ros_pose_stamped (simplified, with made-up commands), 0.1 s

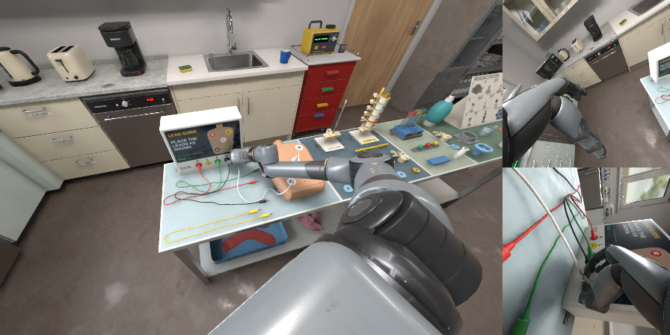R 653 -346 50, 66 -23 -72, 45 88 14, 1, tips 18 34 108, 25 57 108, 6 46 63, -14 43 56. L 520 295 599, 0 0 -100, -100 0 0, 96, tips 17 13 122, 29 -106 123, 6 -107 125, -18 -107 121. Base. Head -36 47. Camera 113 -46 662, 55 -40 -74, -59 -81 0
right_pose: {position: {x: 0.6527, y: -0.3457, z: 0.0502}, orientation: {x: 0.242, y: 0.895, z: -0.025, w: 0.374}}
right_gripper: {position: 0.0010}
right_thumb: {thumb_x: 0.0179, thumb_y: 0.0336, thumb_z: 0.1079}
right_index: {index_x: 0.0248, index_y: 0.0567, index_z: 0.1082}
right_middle: {middle_x: 0.0056, middle_y: 0.0455, middle_z: 0.0633}
right_ring: {ring_x: -0.0136, ring_y: 0.0433, ring_z: 0.0558}
left_pose: {position: {x: 0.5197, y: 0.2949, z: 0.5987}, orientation: {x: -0.707, y: 0.707, z: 0.000, w: 0.000}}
left_gripper: {position: 0.0960}
left_thumb: {thumb_x: 0.0169, thumb_y: 0.0127, thumb_z: 0.1219}
left_index: {index_x: 0.0291, index_y: -0.1060, index_z: 0.1235}
left_middle: {middle_x: 0.0056, middle_y: -0.1069, middle_z: 0.1246}
left_ring: {ring_x: -0.0180, ring_y: -0.1070, ring_z: 0.1210}
base: {forward: 0.0000, left: 0.0000, turn_left: 0.000}
head: {pan: -0.625, tilt: 0.828}

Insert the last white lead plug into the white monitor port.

right_pose: {position: {x: 0.6600, y: -0.3496, z: 0.0492}, orientation: {x: 0.241, y: 0.892, z: -0.026, w: 0.380}}
right_gripper: {position: 0.0000}
right_thumb: {thumb_x: 0.0209, thumb_y: 0.0526, thumb_z: 0.0979}
right_index: {index_x: 0.0238, index_y: 0.0407, index_z: 0.0962}
right_middle: {middle_x: 0.0056, middle_y: 0.0454, middle_z: 0.0625}
right_ring: {ring_x: -0.0134, ring_y: 0.0428, ring_z: 0.0558}
left_pose: {position: {x: 0.5214, y: 0.2942, z: 0.5982}, orientation: {x: -0.707, y: 0.707, z: 0.000, w: 0.000}}
